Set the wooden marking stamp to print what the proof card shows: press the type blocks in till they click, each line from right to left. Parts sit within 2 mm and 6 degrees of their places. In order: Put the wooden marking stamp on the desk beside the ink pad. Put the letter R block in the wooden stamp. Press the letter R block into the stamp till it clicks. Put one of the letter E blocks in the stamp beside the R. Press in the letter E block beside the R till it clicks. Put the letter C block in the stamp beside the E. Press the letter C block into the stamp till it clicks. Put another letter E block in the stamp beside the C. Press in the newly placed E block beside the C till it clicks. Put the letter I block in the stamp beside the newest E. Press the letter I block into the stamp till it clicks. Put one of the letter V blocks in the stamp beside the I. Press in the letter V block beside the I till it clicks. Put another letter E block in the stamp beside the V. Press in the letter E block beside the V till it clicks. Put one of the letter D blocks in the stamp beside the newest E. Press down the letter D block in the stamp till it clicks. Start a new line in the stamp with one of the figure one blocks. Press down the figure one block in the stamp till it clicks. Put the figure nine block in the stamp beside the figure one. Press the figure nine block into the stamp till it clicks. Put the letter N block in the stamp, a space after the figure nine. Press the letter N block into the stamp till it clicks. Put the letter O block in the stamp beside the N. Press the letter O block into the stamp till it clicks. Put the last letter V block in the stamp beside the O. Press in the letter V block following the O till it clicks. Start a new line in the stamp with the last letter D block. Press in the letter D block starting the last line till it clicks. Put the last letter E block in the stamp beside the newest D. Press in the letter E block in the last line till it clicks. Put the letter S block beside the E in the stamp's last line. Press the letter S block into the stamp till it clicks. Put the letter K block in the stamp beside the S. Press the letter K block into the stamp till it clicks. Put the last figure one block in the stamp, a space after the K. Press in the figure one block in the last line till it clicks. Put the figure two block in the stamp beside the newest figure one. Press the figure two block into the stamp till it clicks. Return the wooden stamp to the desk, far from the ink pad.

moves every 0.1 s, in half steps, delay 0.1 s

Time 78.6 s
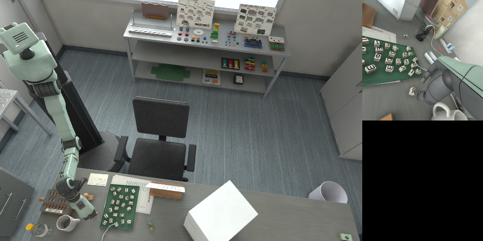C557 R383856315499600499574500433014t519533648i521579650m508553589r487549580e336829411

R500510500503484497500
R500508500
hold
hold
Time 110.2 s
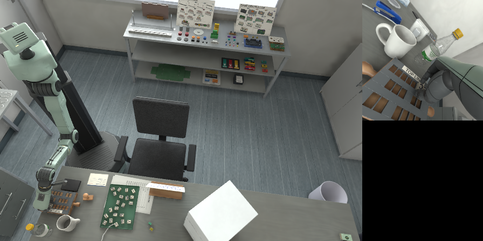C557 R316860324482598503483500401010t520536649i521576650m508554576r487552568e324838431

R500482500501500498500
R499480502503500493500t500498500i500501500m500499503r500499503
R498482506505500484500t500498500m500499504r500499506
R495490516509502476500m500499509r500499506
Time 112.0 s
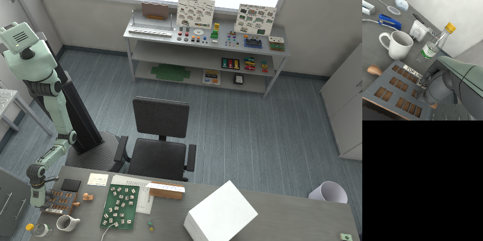C557 R316857329502600509484510402013t519533649i520579650m508552589r487548580e321837430

R502488501
R504472501
R516448503500498500500i500499500
R536430506500494500500
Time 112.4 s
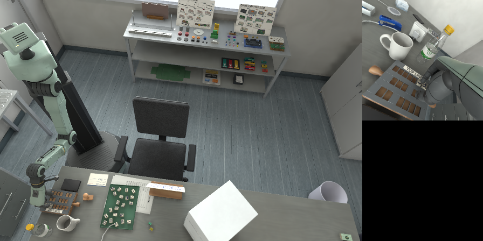C557 R317853330502600510484510402014t519533649i520581651m508552589r487548580e321837428

R567428510500488500500
R590438513497482500500m500500501
R604452517497478500500
R613466519498478499500
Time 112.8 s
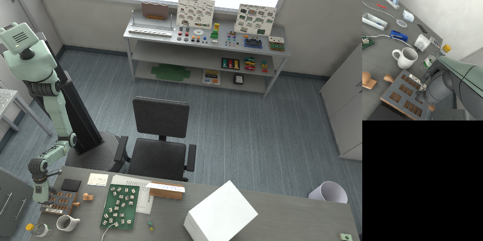C557 R332838332500600507494507400014t519533649i520580651m508552589r487548580e326835423

R616480519498478499500
R616488519497478497500
R617496520497476497500
R617504520497476497500
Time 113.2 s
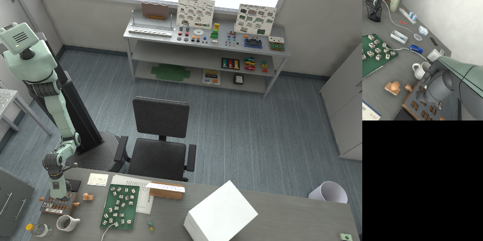C557 R357834336499600505511505401014t519533649i520580651m508552590r487548580e334834423

R616512519497478497500
R614520517497478497500
R614530517497478497500
R609540518497478497500
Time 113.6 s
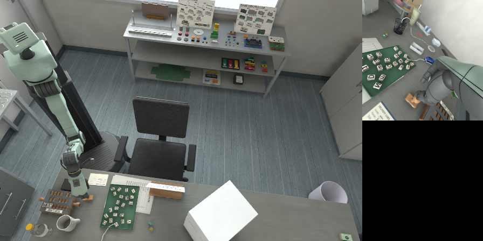C557 R383837340498600503528503404014t519533649i520580651m508552590r487548580e341834425

R601550517497480497500
R590558516497482497500
R570560512498486496500
R548556508498492496500
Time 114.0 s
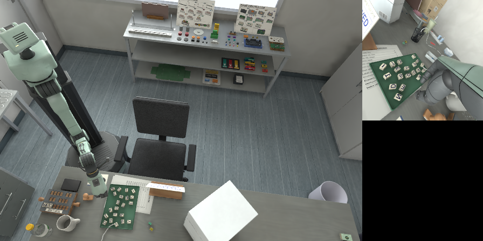C557 R404848344498600501541502409014t519533649i520580651m508552590r487548580e344834429

R525544504498496496500
R509530502
R500516500
hold
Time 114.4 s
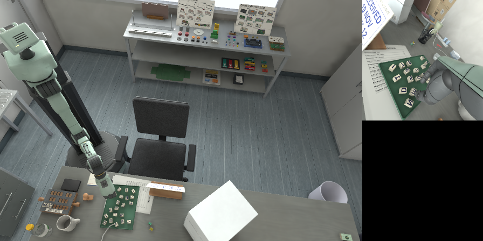C557 R409857345500600500544500410014t519533649i520580651m508552590r487548580e343835431

hold
R501500498
hold
R500500500
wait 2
R497500497500496500500
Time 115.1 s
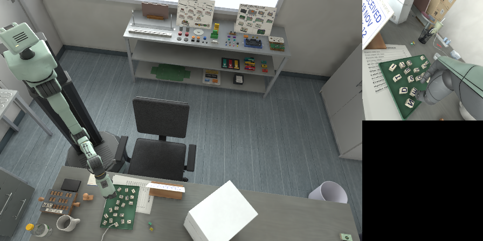C557 R409857345500600500544500410014t519533649i520580651m508552590r487548580e343835431

R491502495500490500500
R491506495499482502500
R495510496500474500500
R497512497500464500500
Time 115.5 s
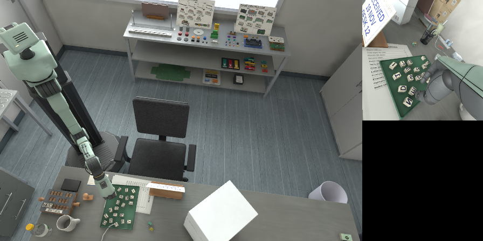C557 R408858344500600500553500415014t519533649i520580651m508552590r487548580e342836431

R497514497500460500500
R497514497500464500500
R497518500500472500500
R497526500500484500500
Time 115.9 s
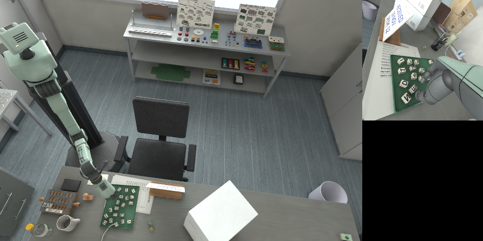C557 R407861343500600500574500432014t519533649i520580651m508552590r487548580e340835429

R500534500500494500500
R500528500
R500518500500502500500
R502508501500514500500
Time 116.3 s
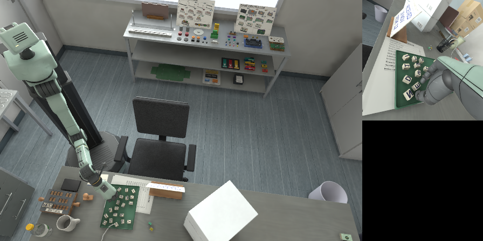C557 R407867343499600500577500436014t519533649i520580651m508552590r487548580e339836430

R505502504500528500500
R508500506500540500500
R508500506500546500500
R506500505498540499500
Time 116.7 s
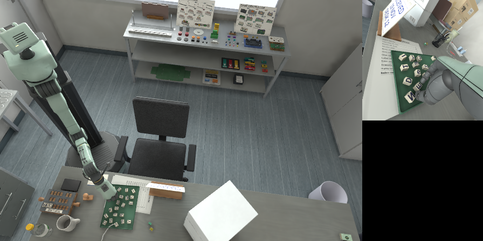C557 R408868344500600500560501420014t519533649i520580651m508552590r487548580e340837433

R505498504498528499500
R503498503499516502500
hold
hold
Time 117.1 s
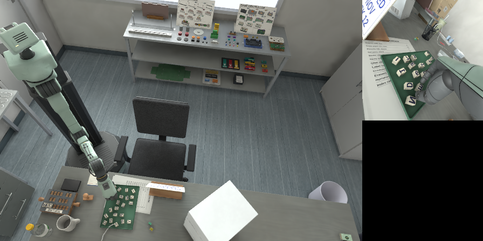C557 R409867345500600500544500410014t519533649i520580651m508552590r487548580e341837435

hold
Rt500502500i500496500
Rt500505500i501493500
Ri501493500
R503502500t500505500i501493500
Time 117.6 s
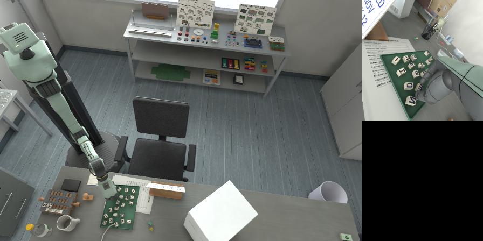C557 R409867345499600500544500410009t519536649i521575651m508552590r487548580e341837434

Rt500503499i500495498
R500500500t501508498i501491497m500500497r500500498
Rt502512496i502487495m500499496r500500496
Rt502513496
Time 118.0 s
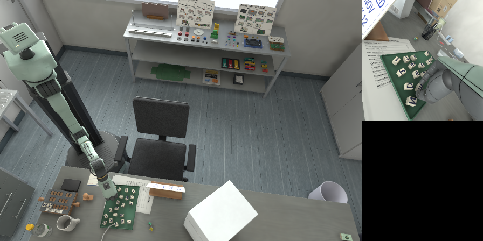C557 R409868345499600500544500410008t519536649i521573650m508553589r487548579e341837434

Rt502514496i502487496m500500496r500500496
Rm500500496r500500497
R500498500m500500496r500500497
R500488500m500500496r500501497
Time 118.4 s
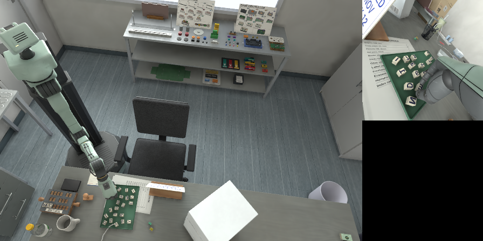C557 R409868345499600500544500410007t519537648i521573650m508552583r487549574e341837434

R497470500
R487444497500502500500m500500496r500501497
R475424493501506498500
R452416487501510498500m500501497r500501497
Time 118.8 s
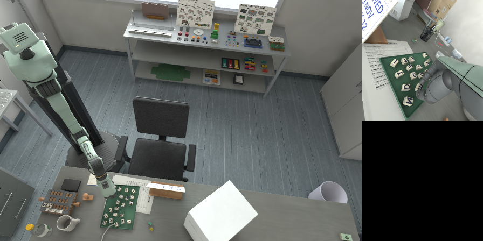C557 R407859344500600499543499410007t519537648i521573650m509552579r487550570e342836432

R427418482502514501500
R408428477502518501500
R398442474502520501500m500501499r500501499
R390458474502522501500
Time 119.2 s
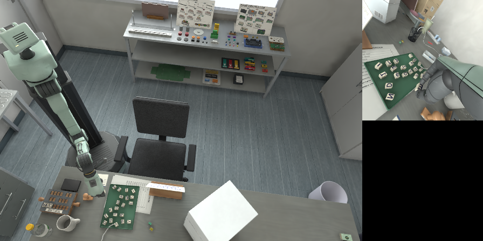C557 R391842340501600500533499406007t519537648i521573650m509553577r487551568e340835427

R387470471500524503500
R384482471500524503500
R383490470500524503500
R382502472500524503500
